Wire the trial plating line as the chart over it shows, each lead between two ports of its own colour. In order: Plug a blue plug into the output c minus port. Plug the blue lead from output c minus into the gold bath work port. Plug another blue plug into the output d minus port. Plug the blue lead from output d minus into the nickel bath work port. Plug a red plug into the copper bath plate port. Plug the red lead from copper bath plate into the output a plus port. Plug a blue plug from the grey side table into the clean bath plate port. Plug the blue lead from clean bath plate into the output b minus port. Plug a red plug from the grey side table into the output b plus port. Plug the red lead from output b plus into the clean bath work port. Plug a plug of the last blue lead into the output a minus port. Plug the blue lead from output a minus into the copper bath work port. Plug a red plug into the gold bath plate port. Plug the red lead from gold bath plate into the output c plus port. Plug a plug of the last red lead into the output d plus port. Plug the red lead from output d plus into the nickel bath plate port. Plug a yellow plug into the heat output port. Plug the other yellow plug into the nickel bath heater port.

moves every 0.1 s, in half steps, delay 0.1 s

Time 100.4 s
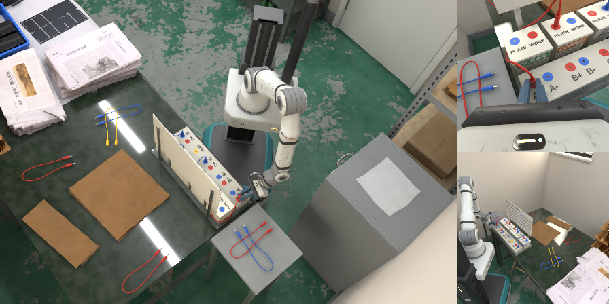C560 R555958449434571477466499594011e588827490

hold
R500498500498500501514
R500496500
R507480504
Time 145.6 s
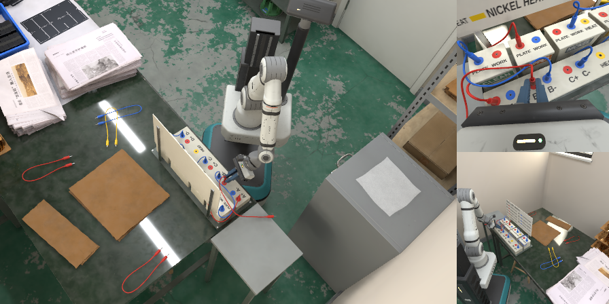C560 R540953468433571477467499594011e574832529

R500510500
R500512500
R500514500
R500516500
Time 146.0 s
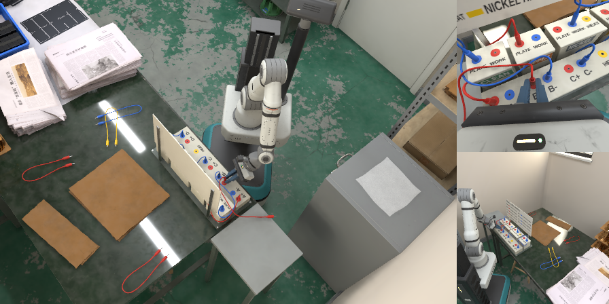C560 R539955468433570477467499594011e574833527

R500520500
R500522500
R500520500
hold
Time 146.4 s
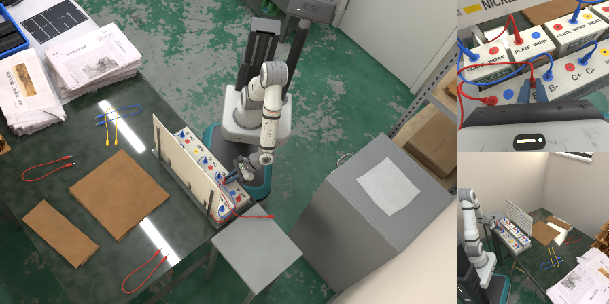C560 R539958468432570476467499594011e575834524

R500506500
R500500500
R500498500
R500496500
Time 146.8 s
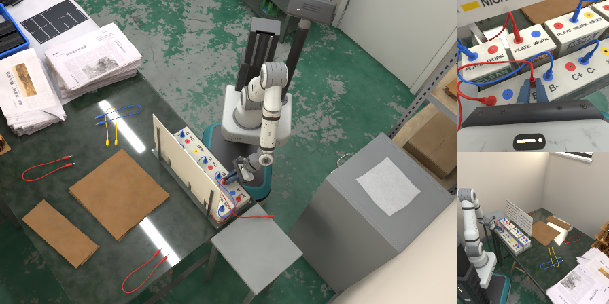C560 R539958468433570477467499594011e575834525

hold
hold
R500496500498500501514
R501494502
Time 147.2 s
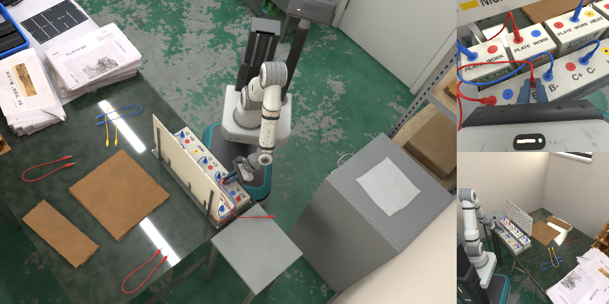C560 R539958468434571477467499594011e574833525

R509480504
R521460506502500499500
R533430507504502493500
R543412504506504484500
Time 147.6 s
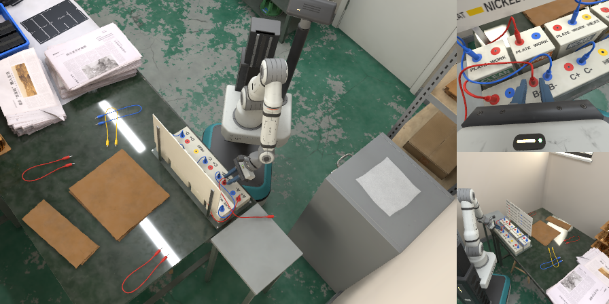C560 R542952469434571477467499594025e575830535

R554428486511506466500
R565458465515508452500
R571482444517508443500
R572494439518508441500
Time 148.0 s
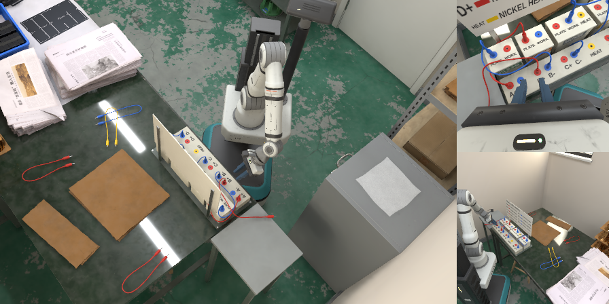C560 R554939465453587486471500596025e573828543

R572498439516508439500
R571502438514508440500
R571506438514508440500
R569512438513508438503
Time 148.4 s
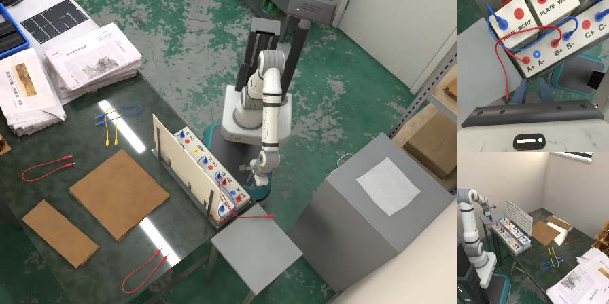C560 R569938453492600498476500597025e571831531

R568522439511510438500
R564532442509510439500
R560548447509510439500
R553560453509508439500
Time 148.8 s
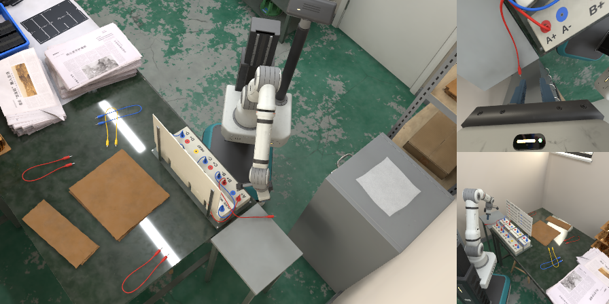C560 R582943441533594506482500598028e567839514

R545572460508508441500
R536576467505508446500
R522570477504506463500
R511556488501504481500
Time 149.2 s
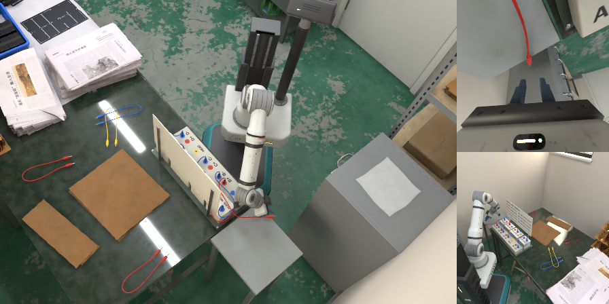C560 R591957433566574508488501599028e561853496

R505532496500502494500
R501514502
hold
hold
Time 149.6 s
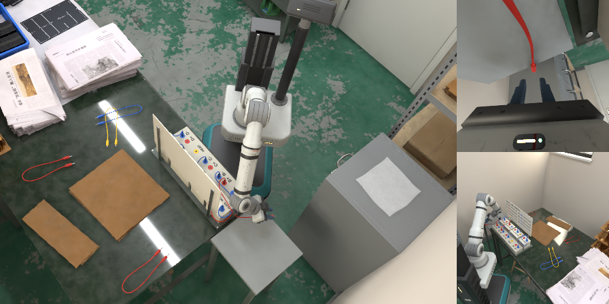C560 R592963432570571508489501599028e561855494

R501514502500500500495
R503528503501500498500
R503536503
R501534502
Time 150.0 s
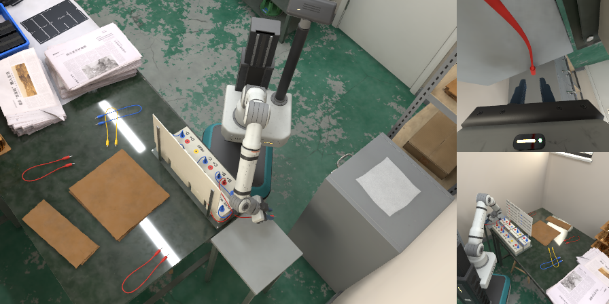C560 R592967433571570508489500599023e560858491

R501524502
R501518502
hold
hold
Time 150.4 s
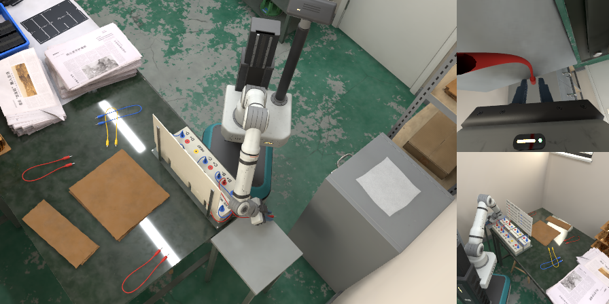C560 R593971433571570508489500599023e560860489

hold
R500500500500500500477
hold
hold
hold
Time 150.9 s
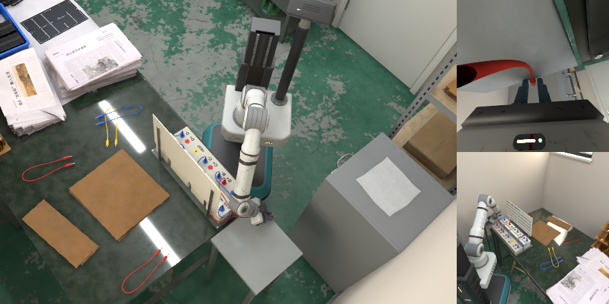C560 R593972433571570508489500599012e560860489

hold
hold
R500496500
R500488500
R500476500
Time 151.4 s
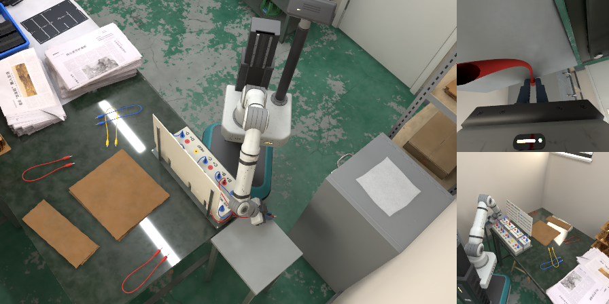C560 R592971433571570508489500599011e560860490

R501468502
R501464502
R500468500
R500476500
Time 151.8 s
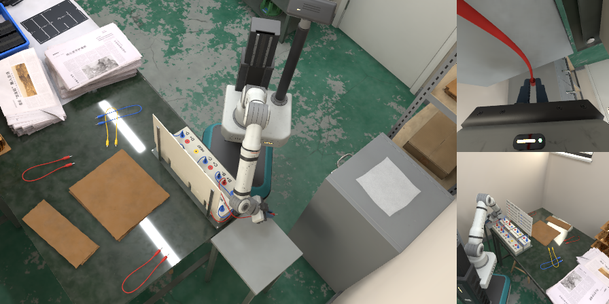C560 R593964433571570508489500599011e561856493

hold
hold
R500500500
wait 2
R486484502501500502500
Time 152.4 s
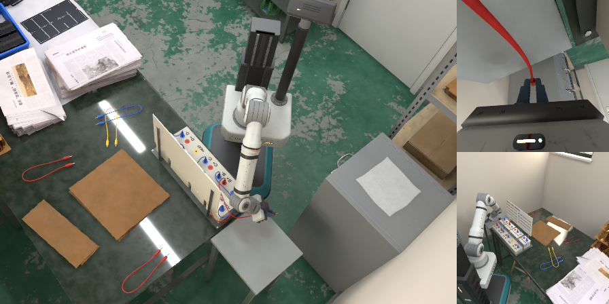C560 R593963433571570508489500599011e561855494

R470468505500500506500
R452450508498500521500
R440442509495498541500
R436436510494498552500
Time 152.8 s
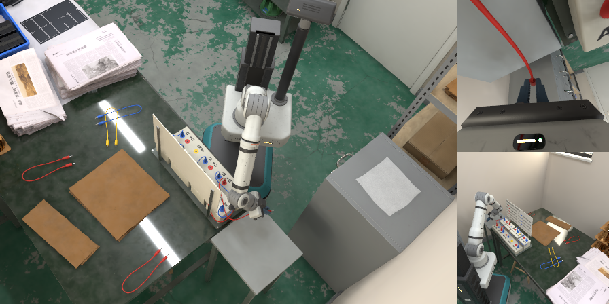C560 R584954434560580507488500599011e561848502

R436436510493498556500
R436438508494498558500
R436438508495498560500
R432442509493498560500
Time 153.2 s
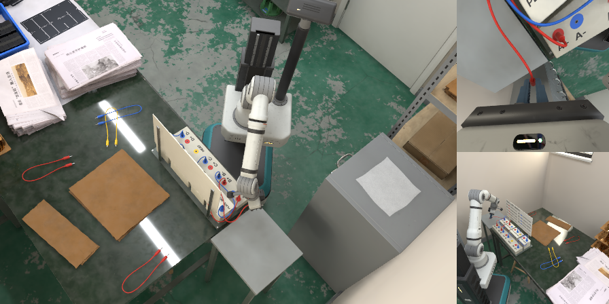C560 R571941436525597503487500599011e565839515

R426448509493498560500
R420458511492498559500
R416466512492498559500
R412476513492498559500
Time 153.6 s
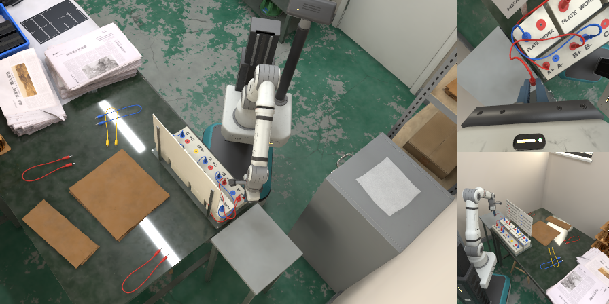C560 R555933438484599497486500599011e569834524

R412484511493498560500
R411496509493498560500
R412504511492498559500
R422524510492498552500
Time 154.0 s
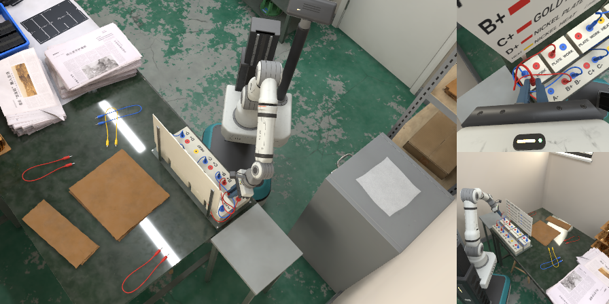C560 R537931440447584492485500599011e570833525

R438542508492498544500
R464552504496498528500
R486548502
R498530501
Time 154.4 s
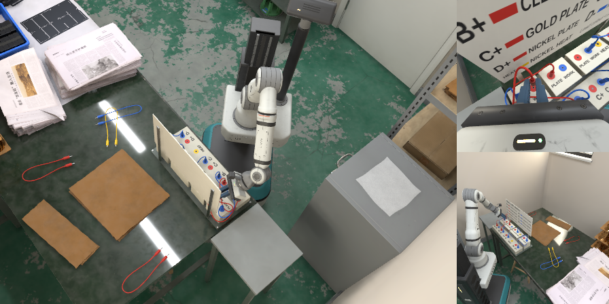C560 R528940441430571489484500599011e570837518

hold
R501502502500500500500
hold
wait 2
R501508498
